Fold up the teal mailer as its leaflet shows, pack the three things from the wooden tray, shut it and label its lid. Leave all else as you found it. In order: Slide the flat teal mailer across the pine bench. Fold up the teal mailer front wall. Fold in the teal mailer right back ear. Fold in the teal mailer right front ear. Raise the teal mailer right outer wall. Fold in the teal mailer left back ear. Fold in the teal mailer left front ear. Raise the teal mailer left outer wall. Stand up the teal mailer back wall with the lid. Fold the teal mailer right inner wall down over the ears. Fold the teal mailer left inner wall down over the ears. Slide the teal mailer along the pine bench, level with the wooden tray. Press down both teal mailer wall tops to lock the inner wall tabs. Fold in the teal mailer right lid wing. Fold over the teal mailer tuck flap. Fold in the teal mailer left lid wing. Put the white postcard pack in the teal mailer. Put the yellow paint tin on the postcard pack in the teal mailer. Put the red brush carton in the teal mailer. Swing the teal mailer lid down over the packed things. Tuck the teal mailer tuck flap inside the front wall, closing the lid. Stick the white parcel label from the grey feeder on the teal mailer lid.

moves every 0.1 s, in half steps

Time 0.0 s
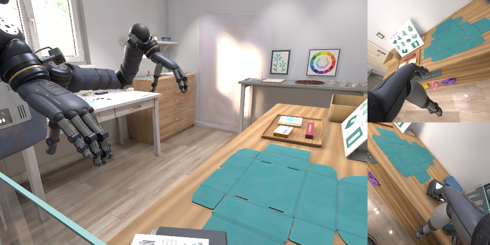C517 R448541344500600500597500477096t515488623i521606624m504606625r487607622l472604602e403506272 L482530456500600500403500523096t515512623i521394624m504394625r487393622l472396602e424527519

hold
R500496500 L500496500
R500490500e500490500 L500490500e500490500
R500478500e500478500 L500480500e499478501
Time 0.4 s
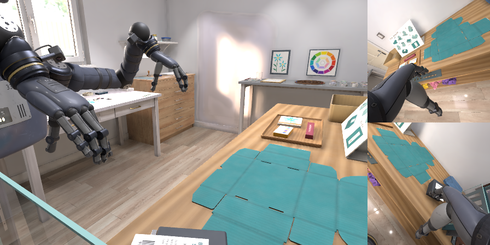C517 R448539344500600500597500477096t515488623i521606624m504606625r487607622l472604602e403505272 L482529456500600500403500523096t515512623i521394624m504394625r487393622l472396602e424526519

R500468500e500468500 L499468499e499466501
R499460499e500462500 L497458500e501462499
R499452499e500456500 L500450500e504458496
R500448500e500452500 L500448500e506456497
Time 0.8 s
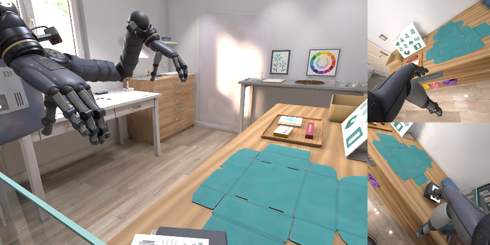C517 R448530344500600500597500477096t515488623i521606624m504606625r487607622l472604602e403497272 L482519456500600500403500523096t515512623i521394624m504394625r487393622l472396602e425518518

R500454500e501454501 L500454500e504458499
R499456501e500456500 L500456500e501458499
R500460500e500458500 L500460500e499458501
R500460500e500460500 L500460500e499458501
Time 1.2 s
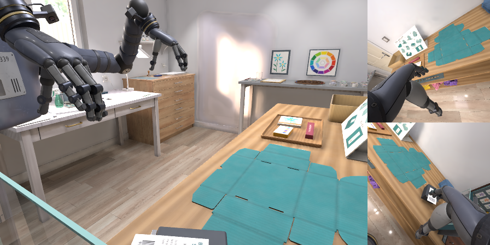C517 R448520344500600500597500477096t515488623i521606624m504606625r487607622l472604602e403487272 L482509456500600500403500523096t515512623i521394624m504394625r487393622l472396602e425509518

R500462500e500462500 L500460500e500460500
R500462500e500462500 L500462500e500462500
R500464500e500464500 L500464500e500464500
R500464500e500464500 L500464500e500464500
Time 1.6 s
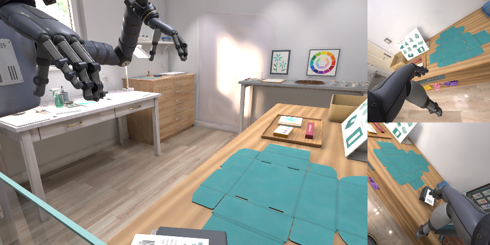C517 R448512344500600500597500477096t515488623i521606624m504606625r487607622l472604602e403479272 L482501456500600500403500523096t515512623i521394624m504394625r487393622l472396602e425501518

R500464500e500464500 L500464500e500464500
R500464500e500464500 L499464499e500464500
R500464500e500464500 L499464499e500464500
R499464499e500466500 L500466500e499464501
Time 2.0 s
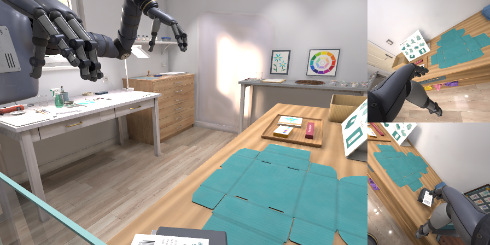C517 R448504344500600500597500477096t515488623i521606624m504606625r487607622l472604602e403471272 L482493456500600500403500523096t515512623i521394624m504394625r487393622l472396602e425493518

R499464499e500464500 L500464500e500464500
R500460500e500460500 L500460500e500462500
R500460500e500460500 L500458500e500460500
R500460500e500460500 L500460500e500460500
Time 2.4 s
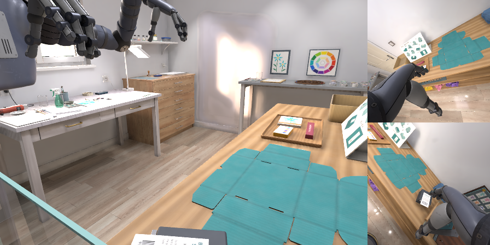C517 R448496344500600500597500477096t515488623i521606624m504606625r487607622l472604602e403463272 L482484456500600500403500523096t515512623i521394624m504394625r487393622l472396602e425484518

R500460500e500460500 L500460500e500460500
R500462500e500462500 L500462500e499460501
R500470500e500466500 L500468500e494462503
R500480500e500472500 L499478499e492466506
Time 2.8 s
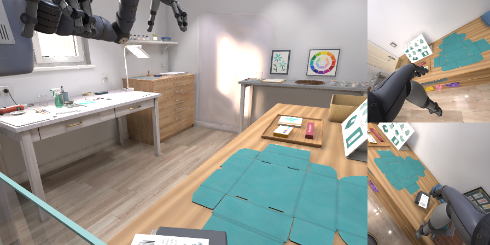C517 R448488344500600500597500477096t515488623i521606624m504606625r487607622l472604602e403454272 L482477456500600500403500523096t515512623i521394624m504394625r487393622l472396602e425476518

R497490500
L499498501
R500498500
hold
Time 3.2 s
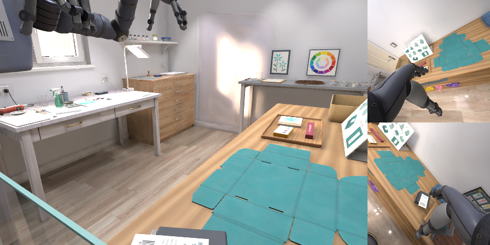C517 R448488344500600500597500477096t515488623i521606624m504606625r487607622l472604602e403453272 L482477456500600500403500523096t515512623i521394624m504394625r487393622l472396602e424473519

hold
R496526499t500501501i500499501m500498500r500498500l500499501 L487532476t500499500i500501500m500502500r500502500l500501501
R493556496t500510501i500490501m500490500r500490500l500493504 L476566453t500490501i500510501m500510500r500510500l500507504
R492568494t500512501i500487501m500488500r500488500l500492504 L472580446t500489501i500513501m500512500r500512500l500508504
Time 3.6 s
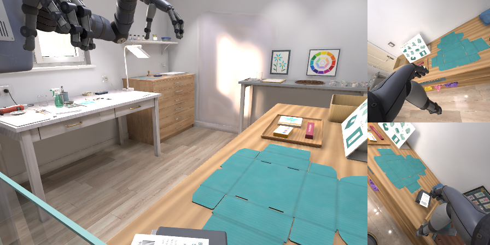C517 R447495343500600500597500477091t515494624i521599625m504600625r488600622l472600605e403456271 L479486450500600500403500523091t515506624i521401625m504400625r488400622l472400604e423475519

R493568496t500515501i500487500m500488500r500488500l501492504 L473578445t500485501i500514501m500512500r500512500l500508504
R492568497t500512500i500489500m500488500r500488500l501491504 L473580445t500488500i500511500m500512500r500512500l501509504
R492566497t500506500i500498500m500498500r500494500 L472580446t500489501i500505500m500503500r500506500
R492566497t501520499i500490500m500494500r500495500l500494502e490530496 L472578446t500498500i500501500m500502500r500502500l500501500
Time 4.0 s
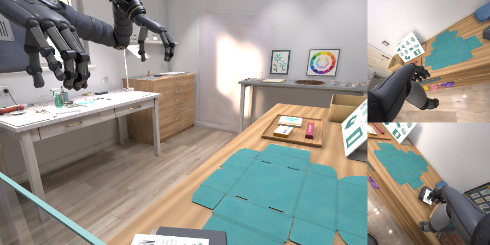C517 R446510343500600500597500477067t515507624i521588625m504590625r488588622l473590609e401465270 L473503438500600500403500523065t515492625i521413626m504411625r488412622l473410609e425482517

R493566496t500503500i500498500m500499500 L472578446t500493500i500503500m500502500r500502500l500503501
R493566496t500514499i500491500m500494500 L472580446t501481498i500510500m500507500
R490568496t499492500i500503500m500498500 L472580446t500498500i500501500m500501500l500503501
R492566497m500499500 L472578446t500507500m500501500
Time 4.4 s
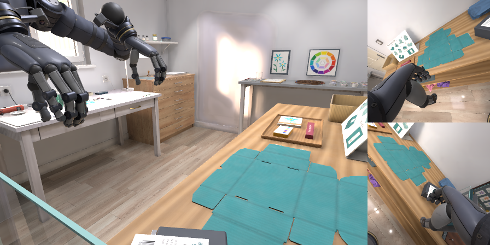C517 R444525342500600500597500477054t515515624i521583626m504585625r488586622l473588609e399472269 L467521426500600500403500524052t516483624i521418626m504414625r488414622l472412610e428494510

R493566496i500504500 L472578446t499512500
R493566496e490528499 L472580446
R492566497 L473580448500498500500
R492566497 L473578448
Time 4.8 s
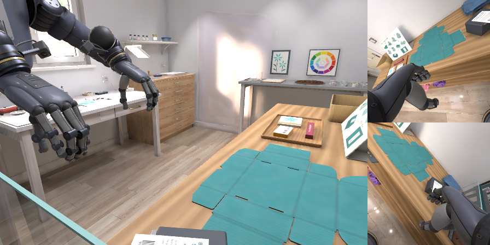C517 R442540341500600500597500477062t514509624i521585626m504585625r488586622l472588609e397480269 L461538414500600500403500523063t515492624i521414626m504414625r488414622l472412609e429508500

R492562497 L473572450
R496538499 L482544470
L494514492
L500500500
